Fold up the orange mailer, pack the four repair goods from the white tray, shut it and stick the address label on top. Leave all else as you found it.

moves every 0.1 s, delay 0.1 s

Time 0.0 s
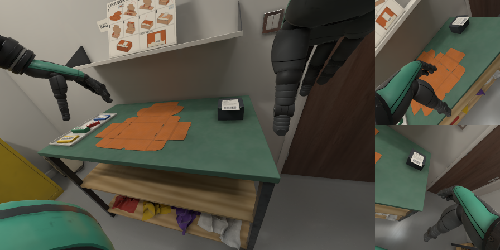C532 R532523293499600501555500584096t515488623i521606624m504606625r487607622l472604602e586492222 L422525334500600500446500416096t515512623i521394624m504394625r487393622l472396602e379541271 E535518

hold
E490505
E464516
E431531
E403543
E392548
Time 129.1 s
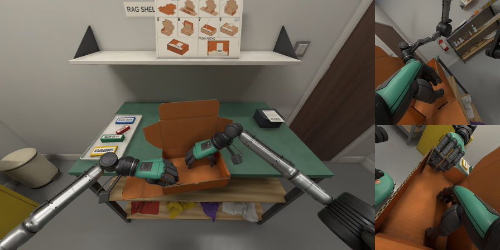C539 R516621329499600505400499494081t516497624i521593625m504593625r488595622l473595607e592584268 L484616305555584500416554505014t515467624i521439625m504438625r487438621l472436610e395589239 E500533

L475499516521497500500
L474500510517495500500i500500501e488490479
L476501500510493500500i500501500
L475501492503491500500i499502500
L468501486499493500500i499502499
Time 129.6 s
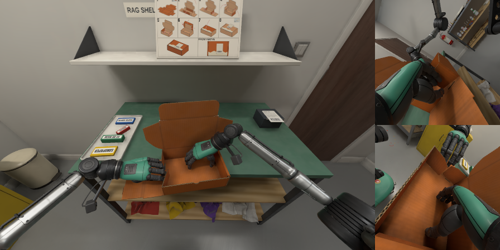C539 R516622329499600505400499494081t515497624i521593625m504593625r488595622l473595607e592584268 L471615310553580529415552513015t515467624i522437626m504438625r487438621l472436610e390585230 E500533

L461501481497496501500i500502500
L463500473490494501500i500501500
L471500467483491501500
L477500463479489502500
L481500465480488502500
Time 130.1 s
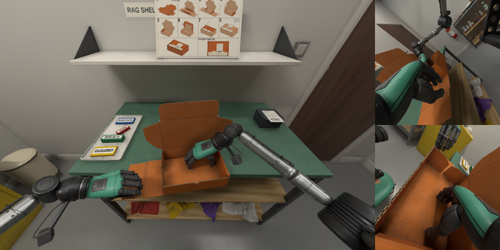C539 R516622329499600505400499494081t515497624i521593625m504593625r488595622l473595607e592584268 L453615295548585522414551492014t515467624i521438626m504438625r487438621l472436610e382572211 E500533

L489500479487492501500e500483477
Le499493494
L500501502
hold
hold
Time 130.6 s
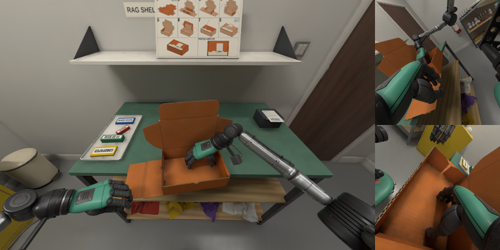C539 R515622329499600505400499494081t515497624i521593625m504593625r488595622l473595607e592584268 L448615286545588514415547476014t515467624i521438626m504438625r487438621l472436610e382565200 E500533

L500501502499500500500
L495511496t500506500i500495500m500494500r500494500l500495500
L486529485500501498500t500512500i500489500m500489500r500489500l501491500
L482544482501501495500t500516500i500484500m500485500r500486500l499485500
L484550486502500492500t500517500i500483500m500483500r500484500l500486500e516522493
L489552494503499489500t500517500i500483500m500483500r500483500l500483499e518530503
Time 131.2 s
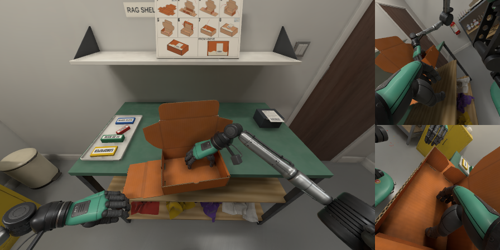C539 R515622329499600505400499494081t515497624i521594625m504593625r488595622l473595607e592584268 L444626281548586514417550477036t515478624i521428626m504428625r487427622l473426610e387569196 E500533

L495552503504498486500t500512500e523539511
L499544513504497487500l500494499
L498531523502497491500
L496518531501498495500l500499500
L495507537
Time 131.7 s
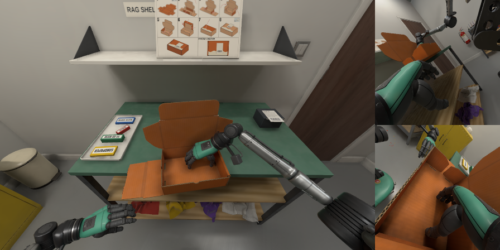C539 R516622329499600505400499494081t515497624i521594625m504593625r488595622l473595607e592584268 L442649284566572521431570479069t515495624i521411626m504411625r487411622l472409609e398588203 E500533

L495497538
L495490535e496502525
L498482525e492496514
L501471513
L504462505
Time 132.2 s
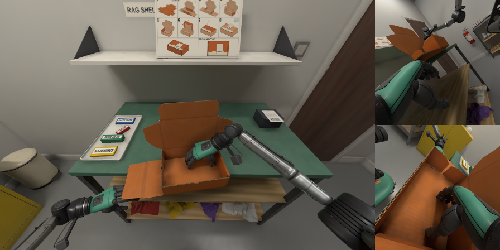C539 R516622329499600505400499494081t516497624i521593625m504593625r488595622l473595607e592584268 L440647301567571522432571479070t515496624i521411626m504411625r487411622l473409609e398592217 E500533

L506458503
L509458505500501499500e487486494
L511458509500502499500
L513460513499503500500m500499500
L516464514499505500500
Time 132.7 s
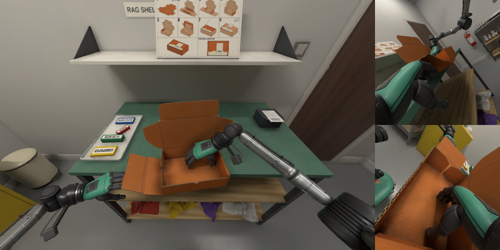C539 R516622329499600505400499494081t515497624i521593625m504593625r488595622l473595607e592584268 L443624304567571521432570480070t515496624i521411626m504411625r487411622l473409609e391585213 E500533

L520469515500505499500
L525475517500505499500m500498500
L529479516500504500500e498500522
L533481512500502501500e498499518
L536486509499500502500e500501515
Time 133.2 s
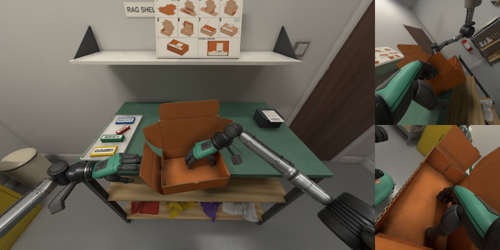C539 R516622329499600505400499494081t515497624i521593625m504593625r488595622l473595607e592584268 L455608311569571515430570485070t515496624i521411626m504411625r487411622l473409609e388583223 E500533

L536492508499500502500e503504515
L533497507500500502500m500501500e504504514
L528502506500499503500i500497499e504503512
L522507505499499504500i500495499e504503510
L517512504498500505500i500495500
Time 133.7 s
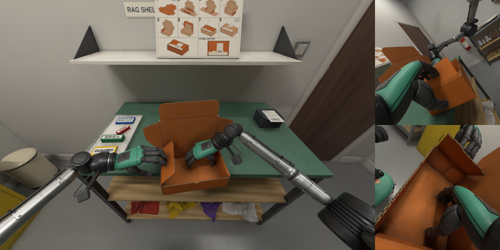C539 R516622329499600505400499494081t515497624i521593625m504593625r488595622l473595607e592584268 L473604314565574514427567485069t515496624i521414625m504410625r487411622l473409609e389585231 E500533

L512515504499500504500i500498500
L507515503499500503500i500501500
L504511502
L502506502
L500503502500500501500
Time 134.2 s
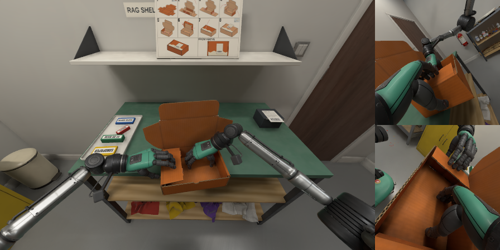C539 R516622329499600505400499494081t515497624i521593625m504593625r488595622l473595607e592584268 L479610314561578513423562484070t515496624i521410625m504410625r487411622l473409609e391586234 E500533

hold
hold
hold
L503501506498502505500t500495500i500501500m500500501r500505500l500505500
L505500508497504510500m500500501l500505500
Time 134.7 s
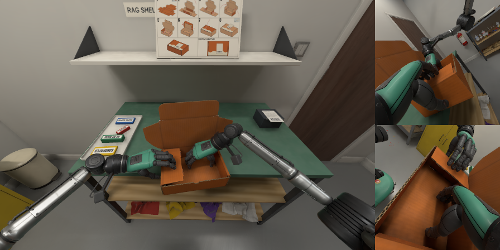C539 R516622329499600505400499494081t515497624i521593625m504593625r488595622l473595607e592584268 L479610314560579513422561484070t515495624i521410625m504410625r487411622l473410609e391586234 E500533

L504502508499503512500t500495500m500501500r500505500l500503500
L502505505500501512500t500496500m500500499r500505500l499498499
L501506503500499512500t500496500r500505500l499497498
L501506502500499512500t500496500m500499500r500499500l499496498
L500507502500500512500t500496500r500499500l499492498
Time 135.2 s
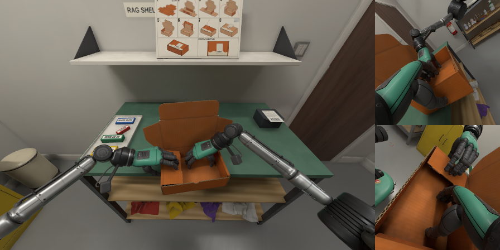C539 R515622329499600505400499494081t515497624i521593625m504593625r488595622l473595607e592584268 L479612316541591510410542486063t515488624i521411625m504409625r487417622l474418611e390582243 E500533

L500507503500500511500t500496500
L501508502500499511500t500496500
L500508502499499512500t500497500
L500508502498499512500t500497500
L500507502498499512500t500497500
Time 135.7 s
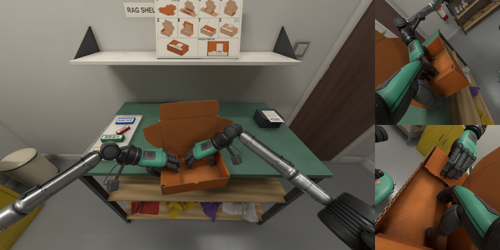C539 R515622329499600505400499494081t515497624i521593625m504593625r488595622l473595607e592584268 L478615316520597511404522485058t515483624i521411625m504409625r487416621l473410609e389580248 E500533

L500507502498500511500
L499507502498500509500t500498500
L498507502498499508500t500498500
L498506502498499507500
L498506503498500505500t499498500
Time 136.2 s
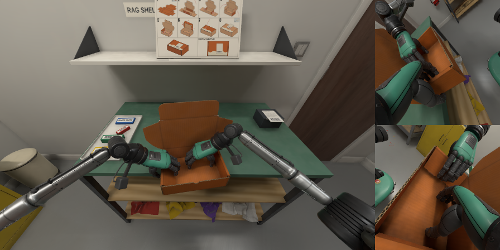C539 R515622329499600505400499494081t515497624i521593625m504593625r488595622l473595607e592584268 L477618316503600508402504483055t516479625i521411625m504409625r487415621l473410609e392580253 E500533

L497506502499500503500t499498500
L497506502
L496506502499500501500t500498500
L496506502t500498500r500501500
L496505502t500498500
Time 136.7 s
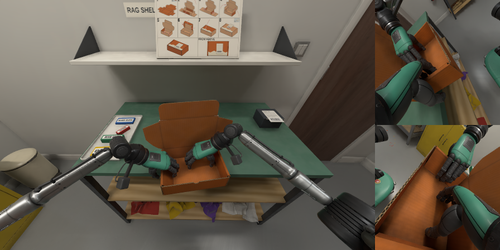C539 R515622329499600505400499494081t515497624i521594625m504593625r488595622l473595607e592584268 L475621316499600507401500483052t515477625i521411625m504409625r487415621l473410609e392580254 E500533

L496503501t500498500r500501500
L496502501t500498500r500501500
L497502502t500498500r500501500
L497502502t500498500r500501500
L496502502t500498500r500501500
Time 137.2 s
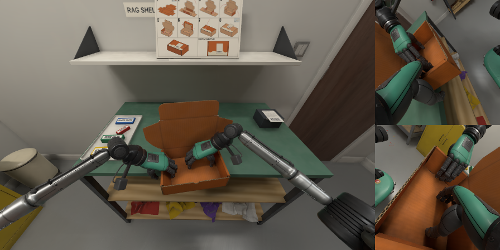C539 R515622329499600505400499494081t515497624i521594625m504593625r488595622l473595607e592584268 L474621316499600507401500483049t515474624i521410625m504409625r487413621l473410609e391579253 E500533

L496501502t500498500r500501500
Lt500498500r501501500
L498502502t500498500r501501500
Lt500498500
Lt500498500
hold
Lt500498500r500501501
hold
L498501502m500501500
L496501501m500501500r499500500
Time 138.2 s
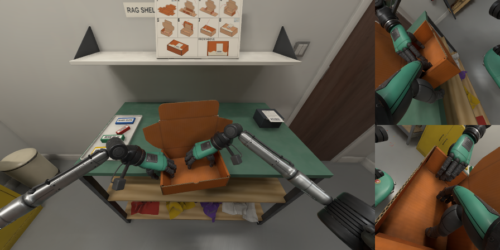C539 R515622329499600505400500494081t515497624i521594625m504593625r488595622l473595607e591584268 L473621316499600507401500483045t516468624i521409625m504408625r488409622l473410609e390579252 E500533

L495502501t499499500m500501500r500499500
L495502502m500501500
L495502502i500503501m500501500
Lt500499500m500501500
Li500503501m500501500r500501500
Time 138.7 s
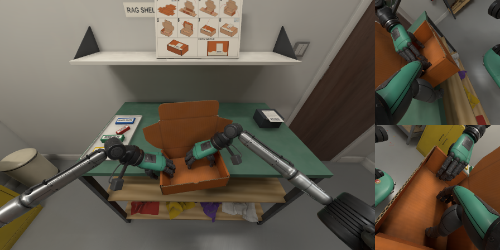C539 R515622329499600505400500494081t515498624i521594625m504593625r488595622l473595607e591584268 L471621316499600507401500484046t515467624i521406625m504406625r488407622l473409609e389578252 E500533

Lt501497498i500507501m500502500
Lt502484493i500515501m500507500r500503500
Lt504471486i499523500m500511500r500505500l500502501
Lt504471484i499527499m500513499r500506500
Lt502483490r500506500l500502501
Lt502487492i499525498m500511499r500506500l500502501
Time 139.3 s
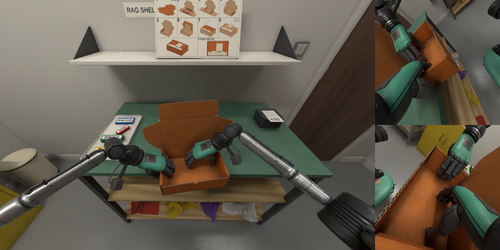C539 R515622329499600505400500494081t515498624i521594625m504593625r488595622l473595607e591584268 L471621316499600507401500484023t517448616i521410626m504409625r487409621l473410609e389578252 E500533

Lt502486492m500509499r500506500
L498502502t502485491i500522497m500508499r500505500
L500502502t502484491i500521497m500507499r500505500
L503502502t502483490i500520497m500507499l500502501
L505502502t502482490r500504500
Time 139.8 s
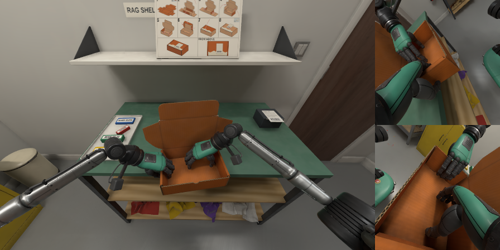C539 R515622329499600505400500494081t515498624i521594625m504593625r488595622l473595607e591584268 L472621316499600507401500484015t517447617i521417625m504416625r487416622l473411609e390578252 E500533

L507502503t503480488i499518497m500505499r500504500l500501500
L508503503t503480489i499515498m500503500r500505499l500499500
L510503503t502483491i500511498m500501500r500505499
L511503503t501486493i500507499m500498500l499497499
L513503504t501489496i500508499m500501500r500501500
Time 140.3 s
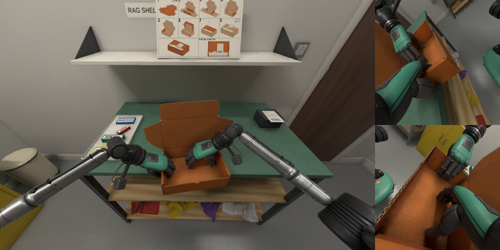C539 R516622329499600505400499494081t515496624i521592625m504592625r488595622l473595607e592584269 L473621316498600507401499483012t517450619i521424625m504421625r487422621l473413610e392579253 E500533

L514504504t500491496i500505499m500499500r500498501l500497499
L513505503t500491496i500501499r500497501
Lt500492497i500496500m500497500
Lt499513502i500498502m500504501r500509500l499503501
L507504503t499518501i500504501m500512501l499516500
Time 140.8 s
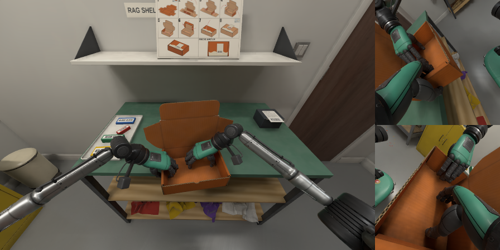C539 R516622329499600505400499494081t515496624i521593625m504593625r488595622l473595607e592584269 L476621316498600507401499483022t516461623i521428624m504419625r487421622l473412610e393580255 E500533

Lt499517500
L502503502500500500500t500509500i500504500
Lt501500500i500503500l500502499
Lt500496500
Lt500496500i501500500r500505500l500505500
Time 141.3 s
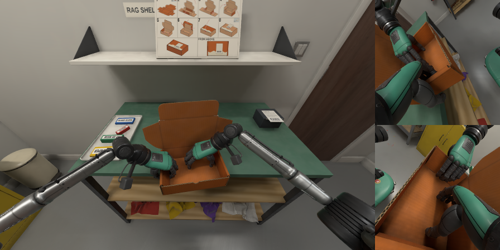C539 R515622329499600505400500494081t515498624i521594625m504594625r488595622l473595607e592584268 L477621316499600507401500483033t515479624i521431625m504430626r487431622l472428610e393581255 E500533

L499503502t500495500i500499500l500505500
Lt500496500r500505500l500505500
Lt500496500r500500499l500506500
Lt500496500r500499499l500506500
Lt500496500l500506500
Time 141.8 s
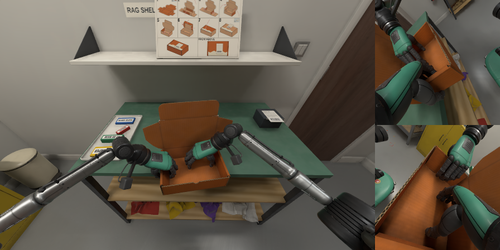C539 R515622329499600505400499494081t515497624i521594625m504594625r488595622l473595607e592584268 L477621316499600507401500483027t515472624i521430625m504431626r487434622l472435609e393581255 E500533

Lt500501500m500501500l501498500
Lt501487496i500507498m500504498r500501500l501496499
Lt503472489i500515496m500508497r500503499
Lt505462481i499521493m500512496r501505499
Li499517495l500502500
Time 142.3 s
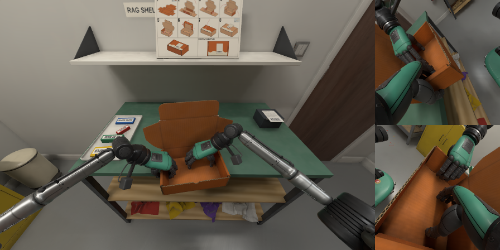C539 R516622329499600505400499494081t515497624i521593625m504594625r488595622l473595607e592584268 L477621316499600507401500483019t515467623i521434624m504433624r487433621l473435609e393581254 E500533

L501501502t504466482m501510496r500504499l500501500
L501500502t504467483i500513496m501508497l500501500
L502500502r500502500l500501500
L502500502t504469483i500512496m500507498
L501500501t504469483i500513495r500502500
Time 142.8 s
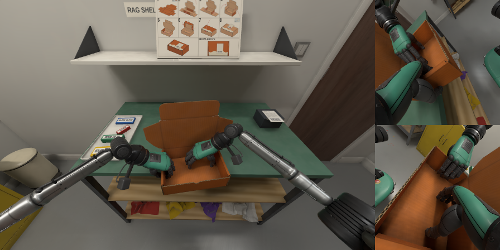C539 R516622329499600505400499494081t515497624i521593625m504593625r488595622l473595607e592584268 L476622316498600507401500483004t516460622i521441623m505440623r488439620l473436609e393580254 E500533

L500500501t504468483m500509497r500503500l500501500
L499500501i499515495r500503499
L499501501
L498501501i499516494m500511496r500505498l500501500
L497501502
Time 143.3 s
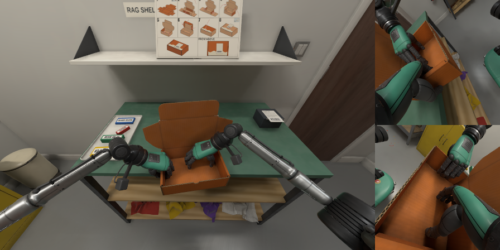C539 R515622329499600505400499494081t515497624i521594625m504594625r488595622l473595607e592584268 L475622316499600507401500484004t515459622i521441624m504440624r488439621l473437609e392580253 E500533

hold
hold
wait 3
R501508499501499501500 L500501501
R501501499503499502500 L502501501
R501499500506502502500 L502501501
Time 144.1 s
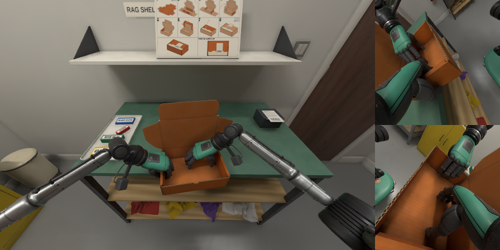C539 R516622328499600507400500493081t515498624i521594625m504594625r488595622l473595607e592584268 L475621315499600507401500484003t515459622i521441624m504440624r487439621l473438609e392580253 E500533

R501499502509506501500
R501499502510508501500m500501500
R501499503511507501500e512499488
R502500503510506500500
R501499503508506500500 L500501502
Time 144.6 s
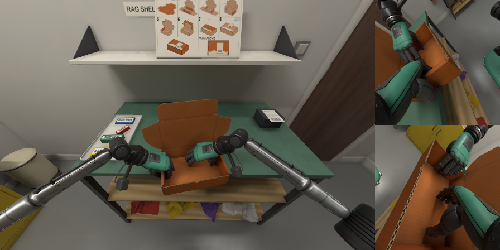C539 R516621330500597524400499504080t515500624i521594625m504594625r488595622l473595607e597585262 L475621315499600507401500484003t516459622i521441624m504441624r487440620l473438609e392580253 E500533

R498499508505505500500 L498501509t503469483r501505498l500501500
R497499515504504500500 L496501517500501500500
R495500521502503500500 L494501523500502500500
R494500524500502500500 L493501527500502501500
R493500527500502500500 L492501531500502501500
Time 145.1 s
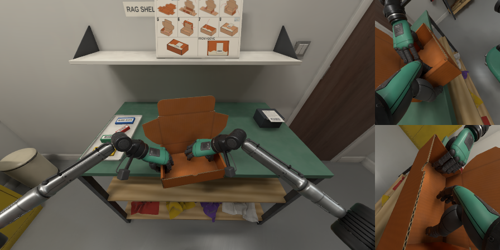C539 R515621338502595531401499512080t515500624i521594625m504595625r488595622l473595607e596585262 L474621323499600507401500486003t516459622i521441624m504441624r488441620l473439609e394580256 E500533

R493499529501503500500 L492501534500502500500
R492499531501504500500 L492501536501503500500
R492499533500504500500 L491501538501503500500
R492499534500503500500 L491501539501503501500
R492499534500503500500 L490501540501503501500t502469483l499501500
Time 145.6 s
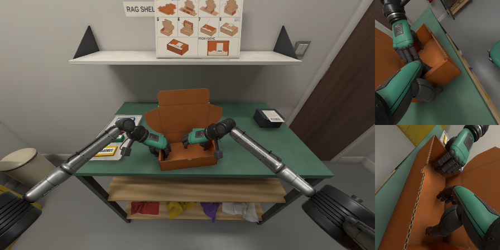C539 R511620355504595530402498518080t515500624i521594625m504595625r488595622l473595607e585584272 L469621342500600507400500491003t516459622i521441624m504441624r488441620l473439609e402580267 E500533

R492499534501503500500 L490502540500503500500
R492499533501503500500 L491502539500503500500
R492499531501503500500 L491502537501503501500
R493499530501503500500 L491502535501502501500l500502500
R493499528501503500500 L492502532501502501500
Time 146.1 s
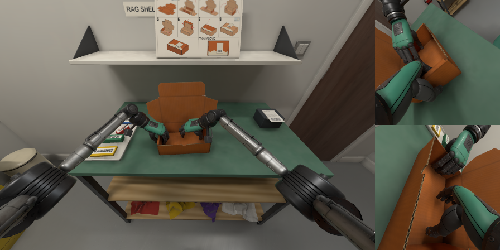C539 R507620372506595530403498523080t515500624i521594625m504595625r488595622l473595607e572579283 L464621363500600506400500498003t516459622i521441624m504441624r488441620l472440609e416574282 E500533

R494499525500503500500 L493502528
R495499521500503500500 L493502522
R496499517 L494502515t501470484r501505498l501502500
R497500507496499501500
R498500498491497502500 L498502502
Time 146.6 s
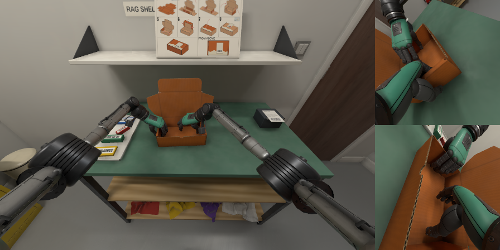C539 R504620384506596529404498527080t515500624i521594625m504595625r488595622l473595607e559572290 L461621375500600507400500500003t516459623i521441624m504441624r488441620l473442609e432561293 E500533

R498500493489496503500
R498500491488497503500
R499501489488501503500
R499502489489505503500 L499502500500499500500
R500506493493506502500
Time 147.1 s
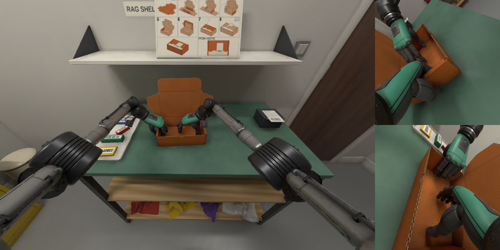C539 R503620378500600508403498525080t515500624i521594625m504595625r488595622l473595607e553565293 L461621375500600507400500500003t516459623i521441624m504441624r488441620l473442609e433561294 E500533

R500509498
R500507500500502500500
hold
Rt501501501
hold
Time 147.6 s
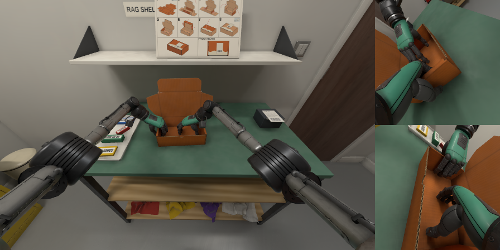C539 R503622377500600504405498531081t514499624i521594625m504595625r488595622l473595607e553566293 L461621375500600507400500500003t516459623i521441624m504441624r488441620l473442609e432561294 E500533

L499502501
R501504500
Re505507500 L499501501e491508498
Rt502501500e508513501 Lt500470484i500515495r500505497e487514497
R501503500e510517501 Le486517498
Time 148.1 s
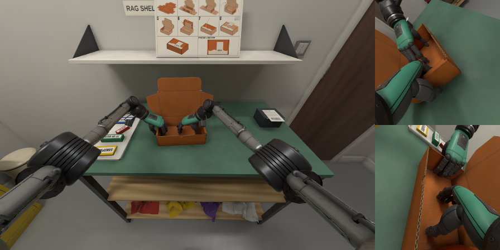C539 R502620377500600504405498530080t514499624i521594625m504595625r488595622l473595607e553565292 L461620375500600507400500500003t516459623i521441624m504441624r488441620l473442609e432560293 E500533

R501503500e511519502 L499500501e486519498
Re511521502 Le485521499
Re512523503 Le485522500
Re512524504 Le485523501
Re512525505 Le485523501
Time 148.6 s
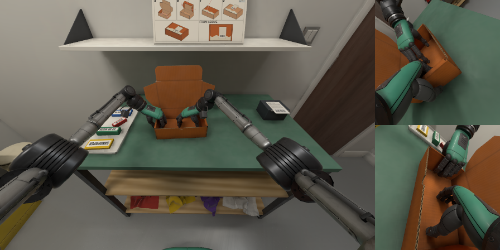C542 R502611373500600504405499530080t514499624i521594625m504595625r488595622l473595607e558565290 L461610371500600507400500499003t516460623i522441624m504441624r488442619l473442609e425561289 E500533

Re511525505 Le486523502
Rt503502500e510525506 L499500500e488523503
R501503500t503501500e510524506 Le489522504
R501503499t503502501e509524507 Le489521504
Re508524507 Le490521505
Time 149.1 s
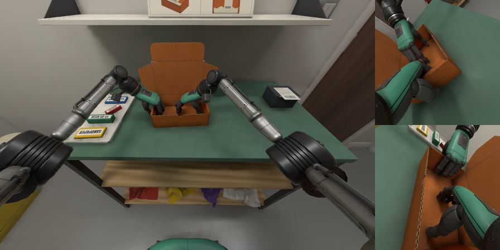C545 R503597367500600504405499531080t514499624i521594625m504595625r488595622l473595607e563563287 L461596365500600507400500499003t516460623i522441624m504441624r488442619l473442609e418559285 E500533

Rt504501501e507523508 Le491521506
R501504500e507523508 Le492521506
Re506521507 Le493518506
R501505500e505518506 L499501500e494515505
Rt505501500e504515504 Le496512504
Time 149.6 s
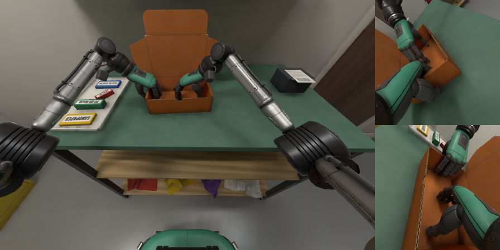C549 R503582360500600505405499531079t514500625i521594625m504595625r488595622l473595607e567560286 L461582358500600507400500499003t516459623i522441624m504441624r488442619l473442609e414556281 E500533

Re503513503 L499502500i499514494m501509496r500504498l499501499e497510503
R501506500499500501500t505500500 Le498507502
R500506499 Lt499471485
hold
Ll501502500
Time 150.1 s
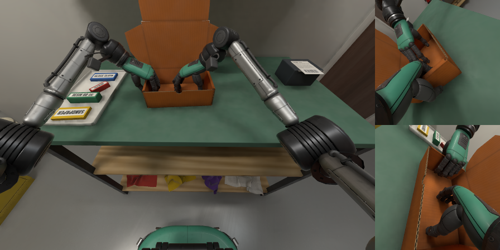C550 R503577357500600504405499530080t515500624i521594625m504595625r488595622l473595607e567559286 L461577355500600507400500499003t516459623i522441624m504441624r488442619l472442609e413555281 E500533

hold
Lt499469484i498515494m500510496l501503499
hold
Rt501500500
R501506499 L500502500 B501500500
R501506497 L500502498 B503500500
R501506495t500501500 L499502496 B506500500
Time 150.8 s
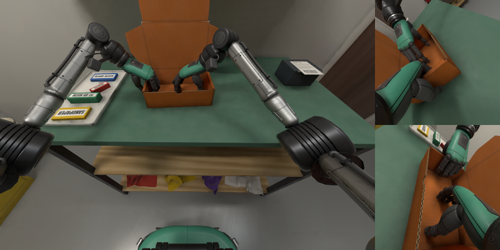C550 R503578357500600504405499530080t517499624i521594625m504595625r488595622l473595607e567560286 L461577355500600507400500500003t515459623i520441624m504441625r488442619l472443608e413555281 E500533

R501506494 L499502494 B507500500
R501506493 L500502493 B508500500
R501505491t499501501 L500502492 B509500500
R500505491 L500502491 B510500500
R501506491 L499502491 B510500500
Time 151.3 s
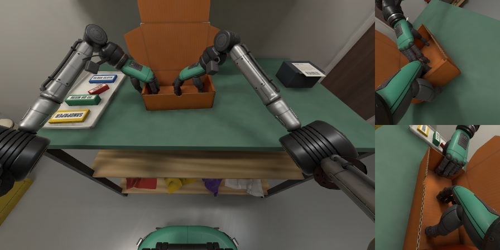C550 R503578353500600504405499531080t516499624i521594625m504595625r488595622l473595607e570562284 L461577352500600507400500500003t515459623i520441624m504441625r488442619l472443608e410557279 E500533

R501506491t499501500 L499502491 B510500500
R501506491t498501500 L500502492 B509500500
R501506492 L500502493 B508500500
R501506493 L500502494 B507500500
R501506495t498501500 L499502495 B506500500
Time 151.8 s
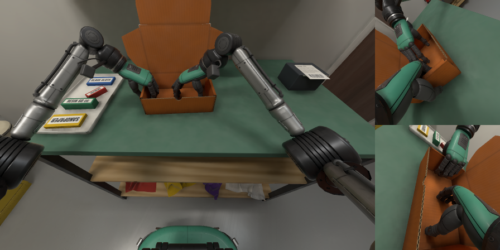C550 R503578348500600504405499531080t516499625i521594625m504595625r488595622l473595607e572564282 L461577346500600507400500500003t515459623i520441624m504441625r488442619l472443608e407559276 E500533

R501506497 L499502497 B505500500
L500502499
R501506500t497501500
hold
hold
